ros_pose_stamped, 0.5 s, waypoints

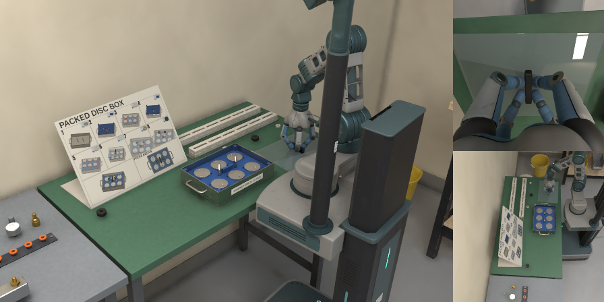R 299 -248 25, 0 0 -100, 80 61 0, 20, tips 0 -20 157, 19 0 156, 0 19 157, -19 0 157. Base. Camera -650 1221 1022, 57 -64 -51, -74 -67 0
pose: {position: {x: 0.2991, y: -0.2478, z: 0.0247}, orientation: {x: -0.444, y: -0.896, z: -0.002, w: 0.001}}
gripper: {position: 0.0199}
thumb: {thumb_x: 0.0000, thumb_y: -0.0196, thumb_z: 0.1565}
index: {index_x: 0.0191, index_y: 0.0000, index_z: 0.1564}
middle: {middle_x: 0.0000, middle_y: 0.0194, middle_z: 0.1566}
ring: {ring_x: -0.0194, ring_y: 0.0000, ring_z: 0.1567}
base: {forward: 0.0000, left: 0.0000, turn_left: 0.000}

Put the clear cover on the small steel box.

pose: {position: {x: 0.2998, y: -0.2337, z: 0.0947}, orientation: {x: -0.440, y: -0.898, z: 0.002, w: 0.002}}
gripper: {position: 0.0049}
thumb: {thumb_x: 0.0000, thumb_y: -0.0054, thumb_z: 0.1493}
index: {index_x: -0.0019, index_y: 0.0000, index_z: 0.1453}
middle: {middle_x: 0.0000, middle_y: -0.0017, middle_z: 0.1444}
ring: {ring_x: 0.0026, ring_y: 0.0000, ring_z: 0.1446}
